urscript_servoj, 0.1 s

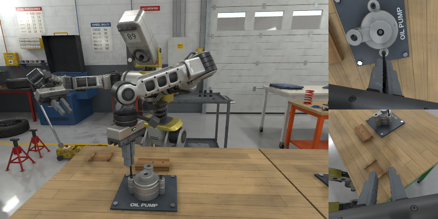R joints 86 54 -74 94 -53 70 -53, 470 -132 212, 0 77 -64, 100 0 0, 21. L joints 114 35 -125 77 -66 76 123, 532 237 115, 0 0 -100, 100 0 0, 5. Torso joints 341. Base. Camera 911 562 404, -85 -45 -26, -47 88 -1
servoj([1.4944, 0.9511, -1.2959, 1.6452, -0.9215, 1.2242, -0.9304]) # right
rq_move(207) # right
servoj([1.9885, 0.6050, -2.1749, 1.3476, -1.1446, 1.3183, 2.1509]) # left
rq_move(244) # left
set_torso([0.341])
set_base([0.000, 0.000, 0.0000])

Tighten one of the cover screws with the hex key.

servoj([1.4945, 0.9505, -1.2960, 1.6444, -0.9216, 1.2245, -0.9305]) # right
servoj([1.9583, 0.6238, -2.1214, 1.3534, -1.1853, 1.3444, 1.7468]) # left
rq_move(255) # left
set_base([0.000, 0.000, 0.0001])
